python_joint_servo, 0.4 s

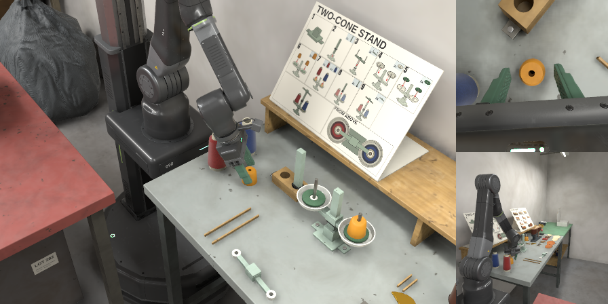R joints -3 23 115 35 28 110, 429 26 838, 29 29 -91, 70 -71 0, 62. Torso joints 372. Base. Camera 1271 -694 1888, -59 46 -66, 61 79 -1
arm.servo_j([-0.053, 0.404, 1.999, 0.606, 0.495, 1.915])
arm.gripper.move(0.062)
torso.move(0.372)
base.move(0.000, 0.000, 0.000)

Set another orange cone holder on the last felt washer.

arm.servo_j([-0.056, 0.430, 1.994, 0.632, 0.475, 1.888])
